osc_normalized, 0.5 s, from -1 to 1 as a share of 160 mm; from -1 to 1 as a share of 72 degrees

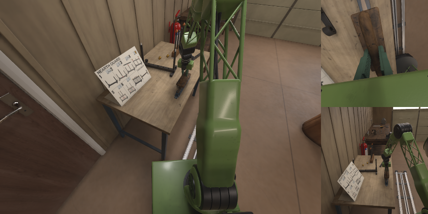R 830 -58 859, 7 -11 -99, -51 -86 6, 21. Base. Camera 15 190 1488, 62 -4 -78, -6 -100 0

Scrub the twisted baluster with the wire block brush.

[0.118, -0.071, -0.001, 0.000, 0.000, 0.000, 1.00, 0.000, 0.000, 0.000]
